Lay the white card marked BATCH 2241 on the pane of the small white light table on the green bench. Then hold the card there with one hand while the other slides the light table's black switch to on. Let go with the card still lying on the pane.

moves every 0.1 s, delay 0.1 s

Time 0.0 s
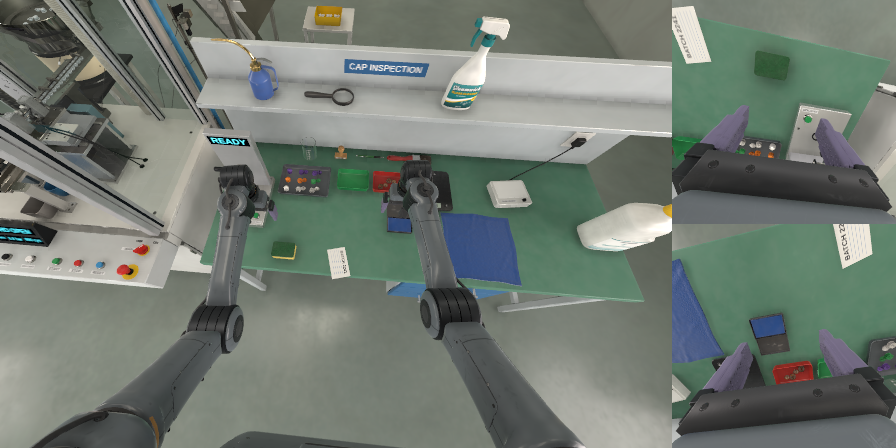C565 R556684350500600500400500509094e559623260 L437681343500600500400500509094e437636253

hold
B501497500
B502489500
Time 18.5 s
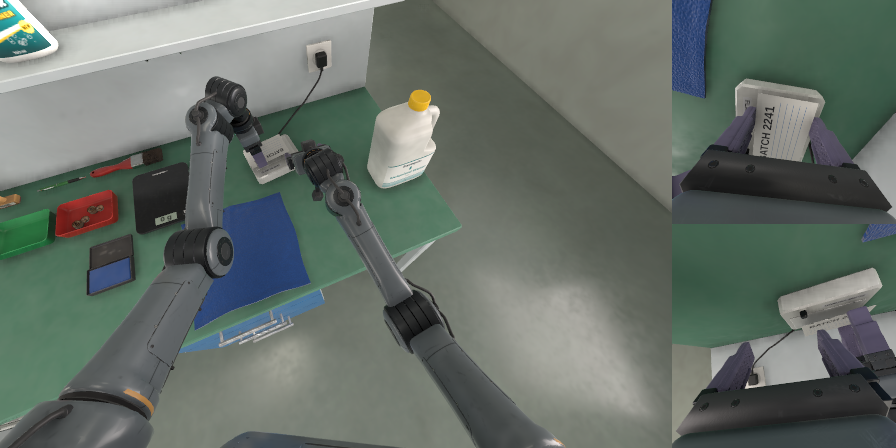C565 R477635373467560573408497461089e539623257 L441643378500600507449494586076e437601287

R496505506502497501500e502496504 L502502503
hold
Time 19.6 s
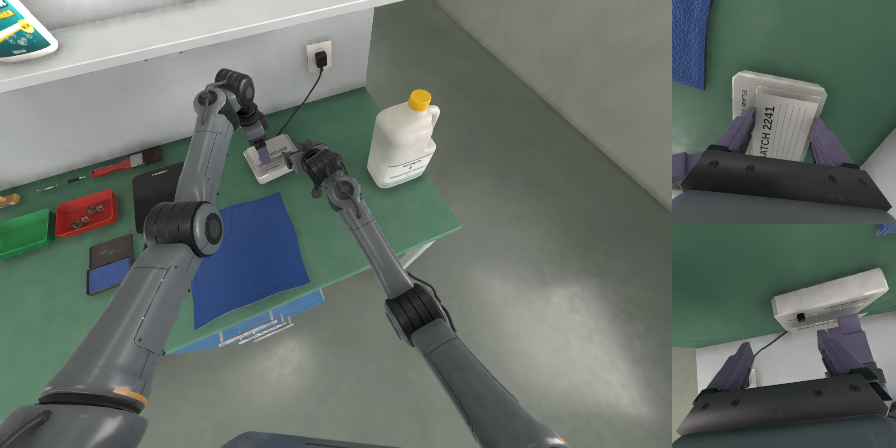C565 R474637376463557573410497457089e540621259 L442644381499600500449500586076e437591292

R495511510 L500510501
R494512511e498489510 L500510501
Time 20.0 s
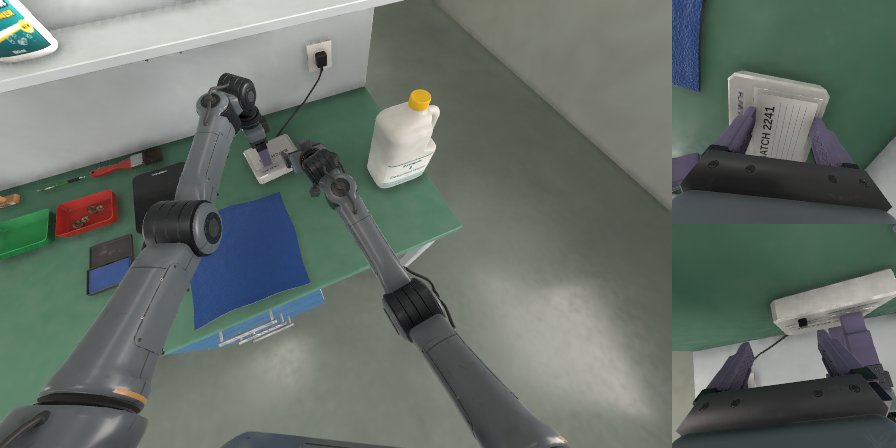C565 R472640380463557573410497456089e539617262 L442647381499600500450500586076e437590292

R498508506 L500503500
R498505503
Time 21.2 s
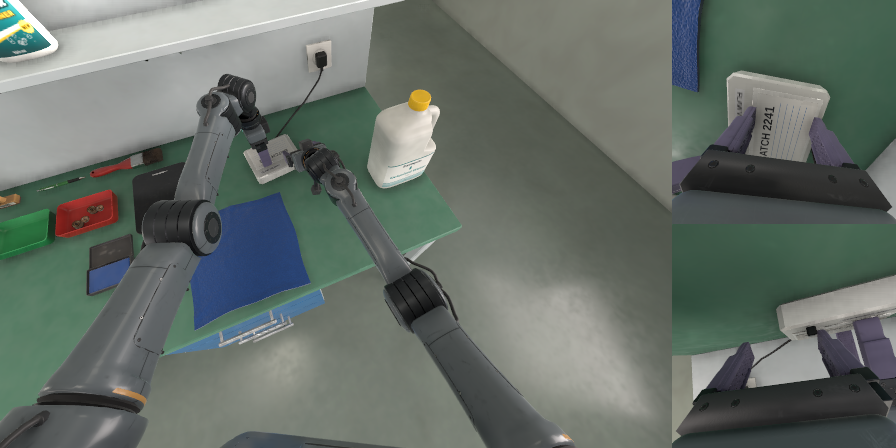C565 R473644384463557573410497456089e539614265 L442648381499600500450500586076e437590292

R507500504
R505500502
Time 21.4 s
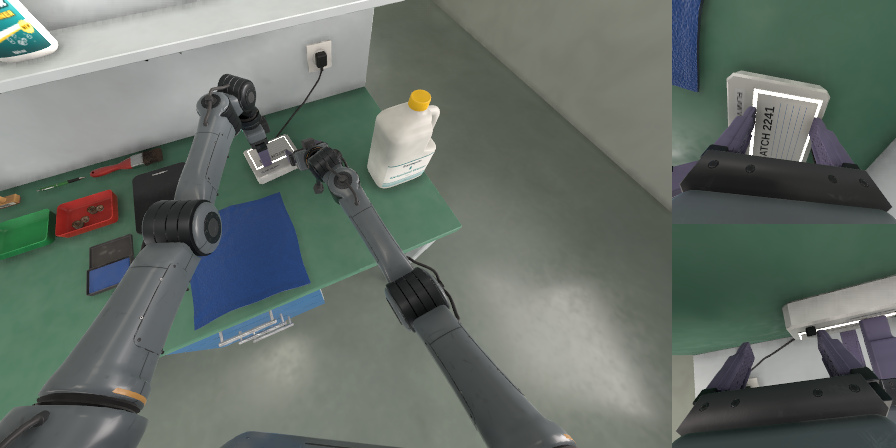C565 R475644385463557573410497456089e540613265 L442648381499600500450500586076e437590292

R503500501
hold
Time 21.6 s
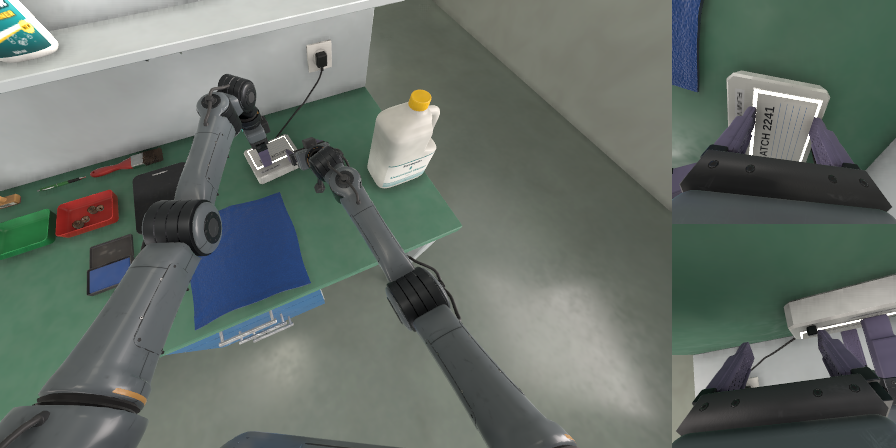C565 R475644385462557573410497456090e540613266 L442648381499600500450500586076e437590292

hold
R501496498 L500503500500500500514
R499490493
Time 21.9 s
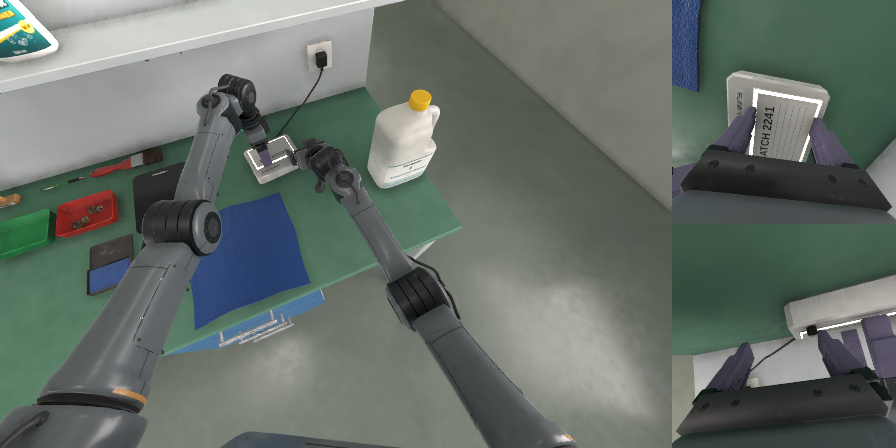C565 R475644385462557573410497456090e540613266 L442648381499600500450500586076e437590292

R502485487
R507482482 L501502499
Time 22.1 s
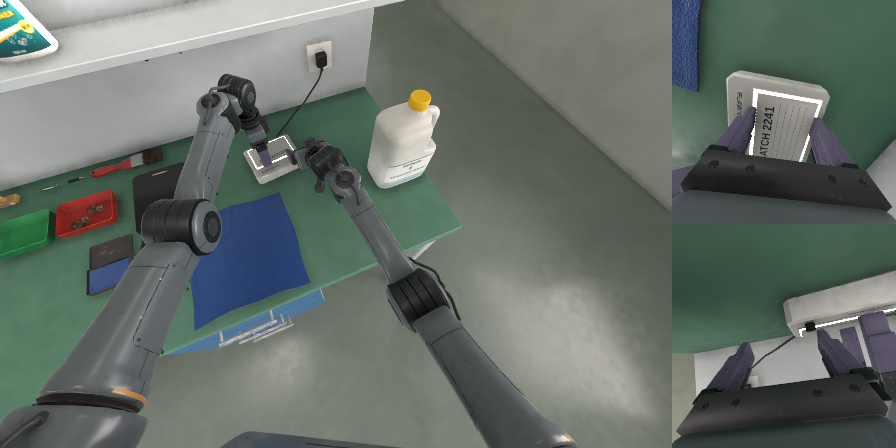C565 R475642384463557573410497456089e540614265 L442648381499600500450500586076e437589292

R511480480
R513480478499502499500 L501500499
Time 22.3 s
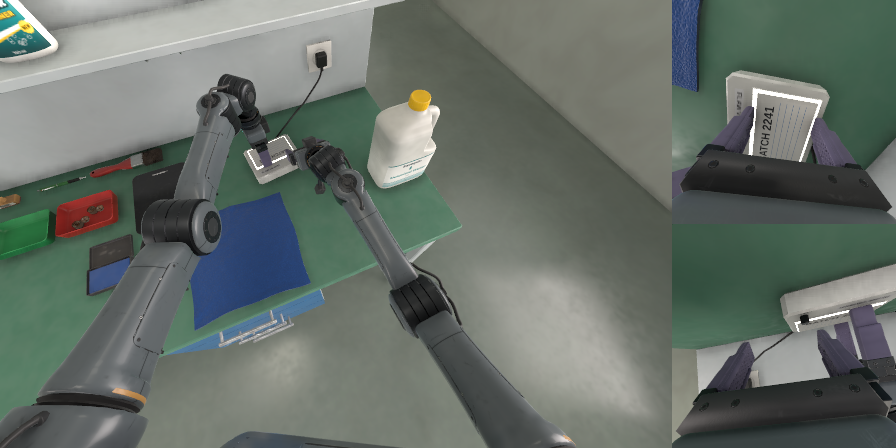C565 R476638380463557573410497457089e543618262 L442648381499600500450500586087e437590292

R516482476496506499500 L500495499
R519484475493510498500 L499488498502500500500
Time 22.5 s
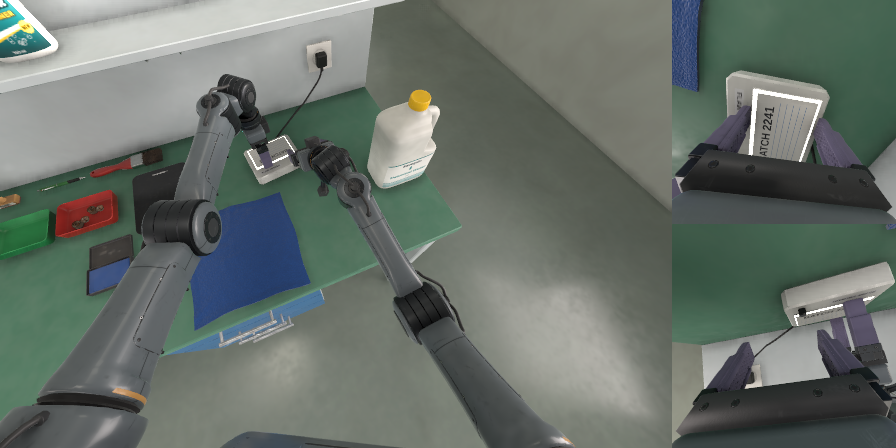C565 R479633375464557574409497458089e545622259 L442648381500600500450500586090e437590292

R520484474492512498500 L498487495506500500500
R521485473492513498500 L496490490509500499500
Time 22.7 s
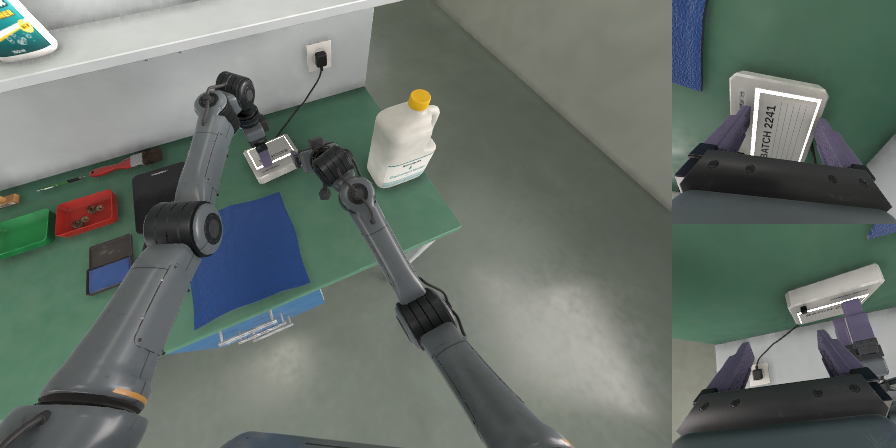C565 R484629370470561573407496464089e546624257 L442645381500600501450499586090e437592291

R521487473492512498500 L493491485512500498500
R519488476492511498500 L491490484515500499500
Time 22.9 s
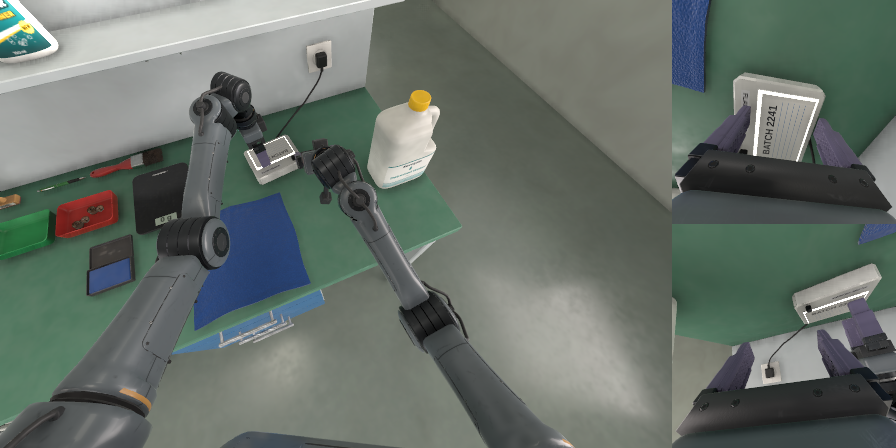C565 R488626364478566572404496474089e549626256 L441642379500600508450493586090e437601287

R514490482494509498500 L491488483515500499500
R509493488496506499500 L492486483515500498500
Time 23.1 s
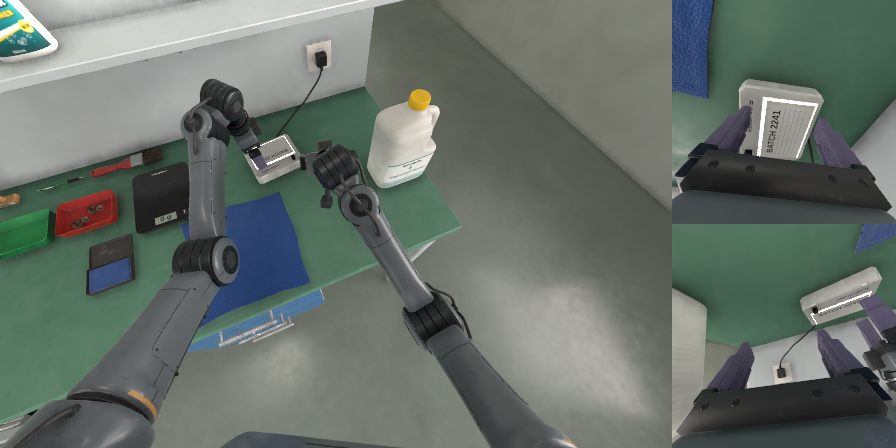C565 R493622357486571569401496484089e551626257 L439639374501597522449481584090e440616277

R506497495 L491485484515500498500
L492486485513500499500
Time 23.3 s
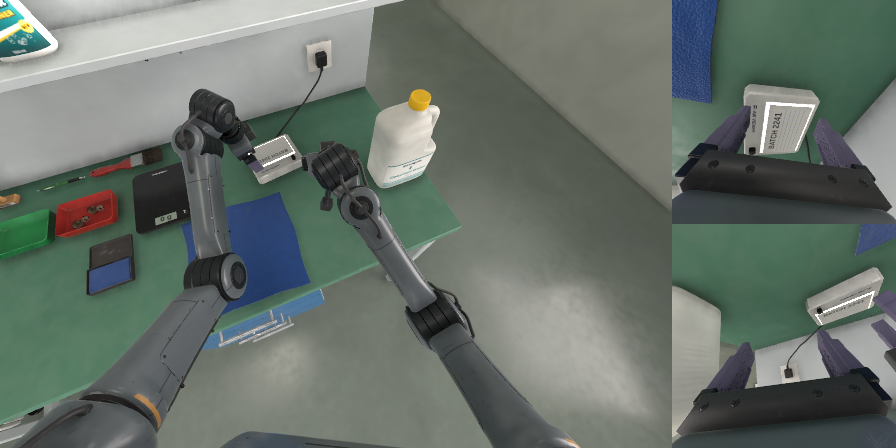C565 R495621355488572568401496487089e552626257 L438637371503595531449475582090e442619274

R500500500499500499500 L494489489510500499500
L496493493507500499500
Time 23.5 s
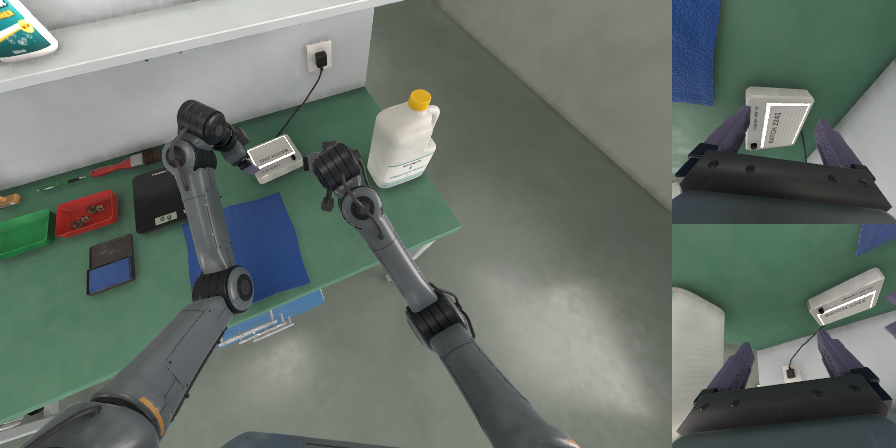C566 R495621355489573568401496488089e552626257 L436634368503591541449467579090e444624269

L498496497
hold
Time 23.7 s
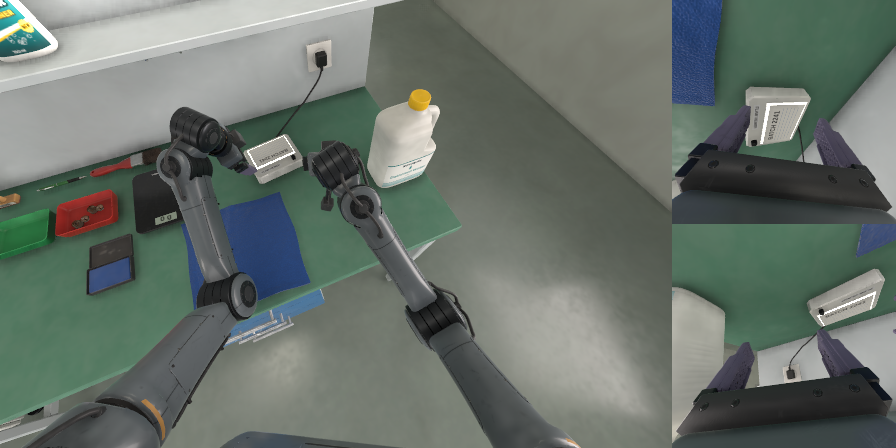C565 R495621355489573567401497488089e552625257 L435632366504589546449462577090e445627267

hold
L500500500
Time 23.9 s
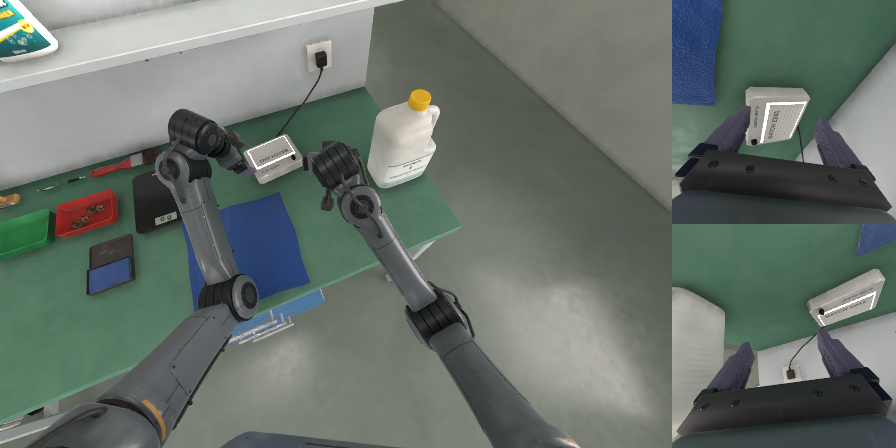C565 R495621355489573567401497488089e552625257 L435632366504589546449462577090e445627266

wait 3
L500500499
hold
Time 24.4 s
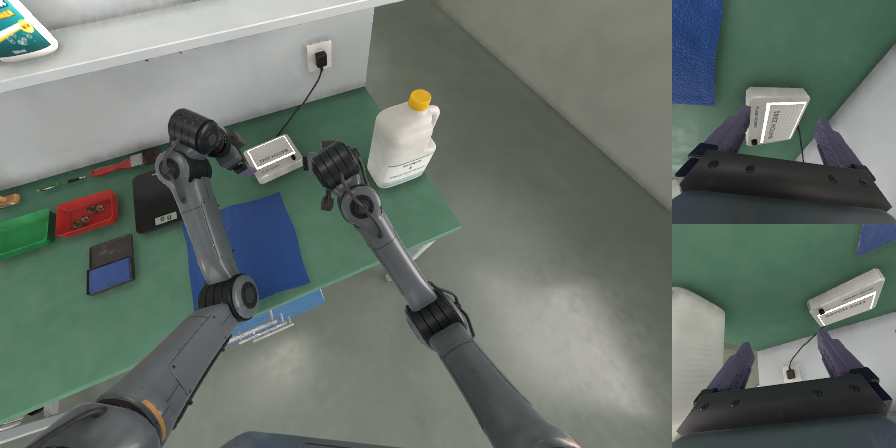C565 R495621355489573567401497488089e552625257 L435632366504589546449462577090e445627266

hold
hold
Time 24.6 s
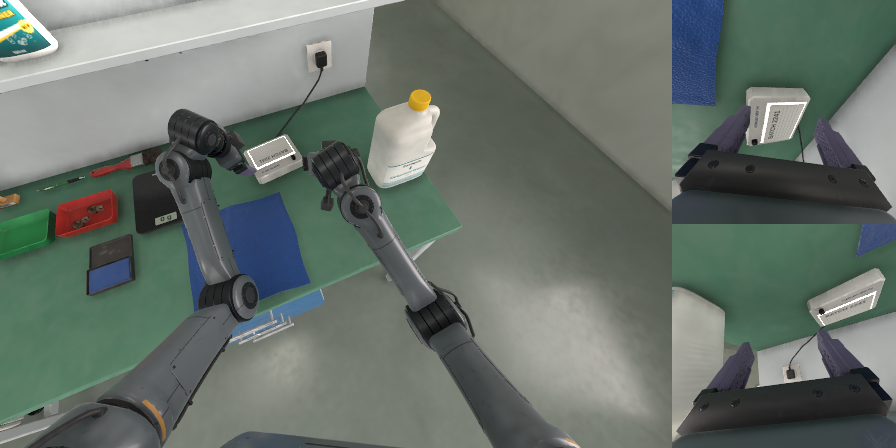C565 R495621355489573567401497488089e552625257 L435632365504589546449462577090e446627266

hold
hold
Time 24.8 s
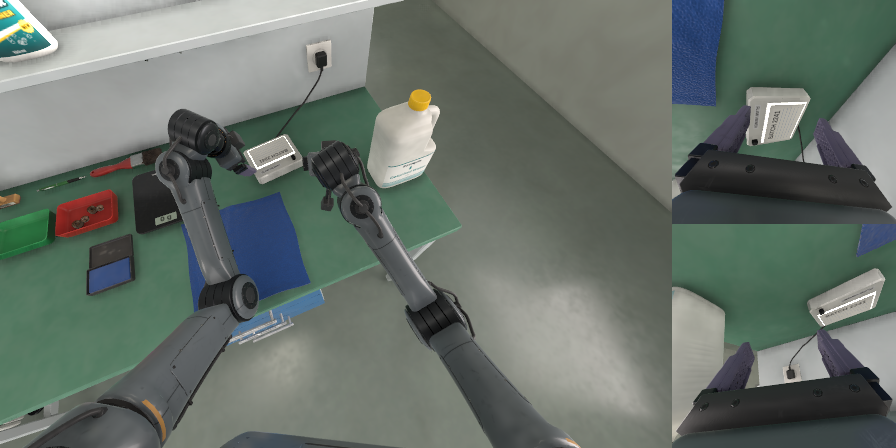C565 R495621355489573567401497488089e552625257 L435632365504589546449462577090e446627266

hold
hold
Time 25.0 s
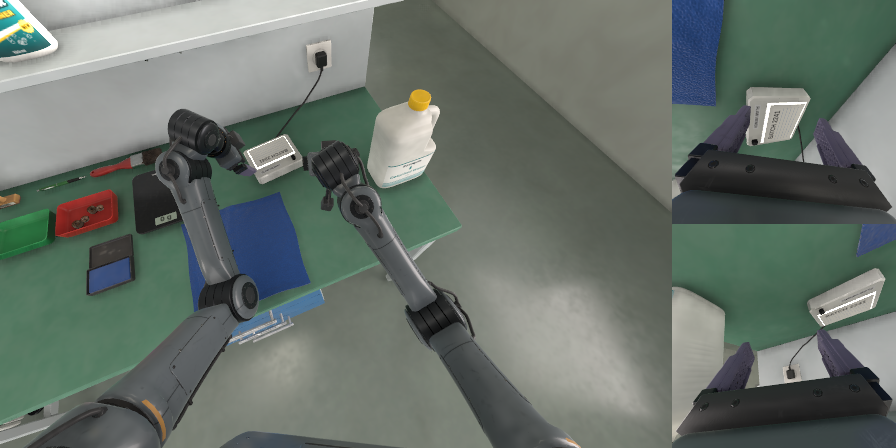C565 R495621355489573567401497488089e552625257 L435632365504589546449462577090e446627266

hold
hold
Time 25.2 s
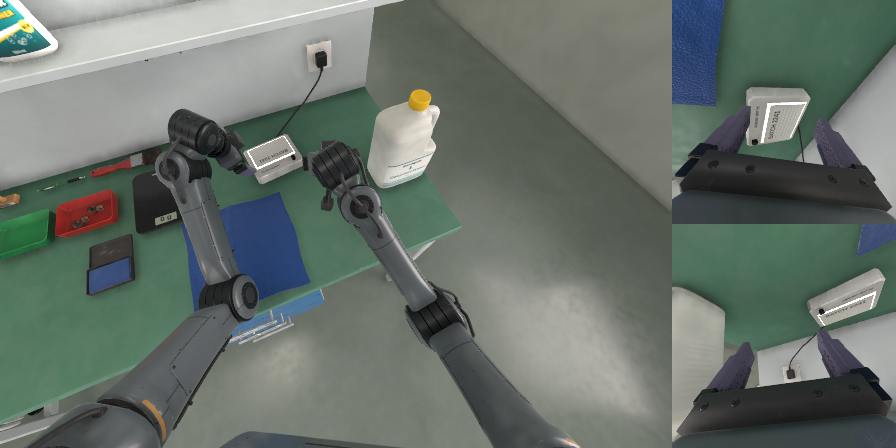C565 R495621355489573567401497488089e552625257 L435632365504589546449462577090e446627266

done
